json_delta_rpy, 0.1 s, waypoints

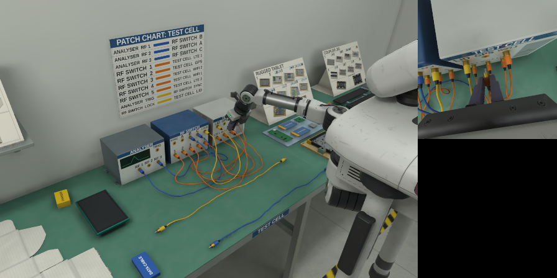R 903 -167 913, 43 1 -90, 1 -100 0, 13. Base. Camera -65 755 1666, 66 -54 -52, -62 -78 2

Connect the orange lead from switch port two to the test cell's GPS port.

{"arm": {"position": {"x": 5.1, "y": -2.8, "z": 0.2}, "rotation": {"roll": -0.2, "pitch": 0.1, "yaw": -0.6}, "grip": 0.00}, "base": {"forward": 0.2, "left": -0.6, "turn_left": 0.0}}
